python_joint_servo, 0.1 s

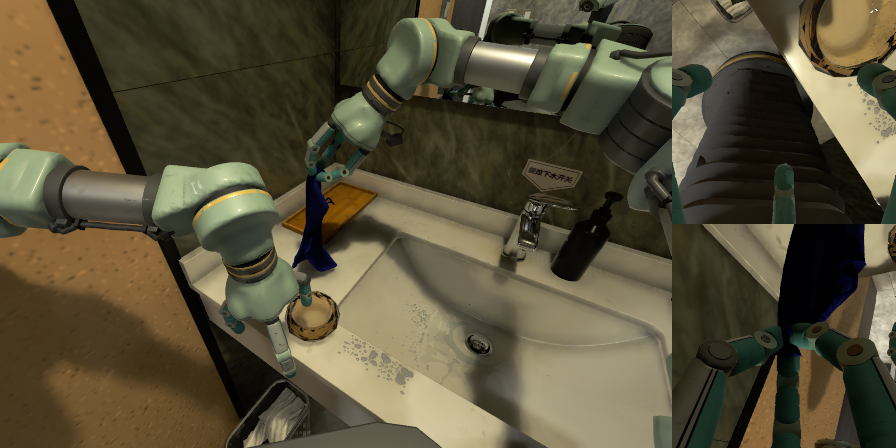R joints 117 32 -105 79 -70 70 39, 603 -71 267, 22 58 -78, -95 30 -4, 4, tips 0 -6 148, 10 7 148, -8 9 148. L joints 107 21 -97 120 -109 92 23, 395 26 104, 7 -8 -99, 67 -73 11, 112, tips 0 65 147, 55 -32 147, -56 -32 148. Torso joints 253. Base. Head -10 36. Camera 112 -15 504, 79 -14 -59, -17 -98 0
right.servo_j([2.049, 0.556, -1.826, 1.383, -1.220, 1.230, 0.678])
right.gripper.move(0.004)
right.move_thumb(0.000, -0.006, 0.148)
right.move_index(0.010, 0.007, 0.148)
right.move_middle(-0.008, 0.009, 0.148)
left.servo_j([1.863, 0.374, -1.696, 2.098, -1.910, 1.613, 0.399])
left.gripper.move(0.112)
left.move_thumb(0.000, 0.065, 0.147)
left.move_index(0.055, -0.032, 0.147)
left.move_middle(-0.056, -0.032, 0.148)
torso.move(0.253)
base.move(0.000, 0.000, 0.000)
head.move(-0.174, 0.628)

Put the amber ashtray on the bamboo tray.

right.servo_j([2.090, 0.539, -1.851, 1.287, -1.277, 1.307, 0.478])
right.gripper.move(0.012)
right.move_thumb(0.000, 0.013, 0.136)
right.move_index(-0.014, -0.008, 0.132)
right.move_middle(0.012, -0.007, 0.132)
left.servo_j([1.859, 0.233, -1.741, 1.807, -1.844, 1.651, 0.194])
left.gripper.move(0.119)
left.move_thumb(0.000, 0.068, 0.147)
left.move_index(0.059, -0.034, 0.146)
left.move_middle(-0.059, -0.034, 0.146)
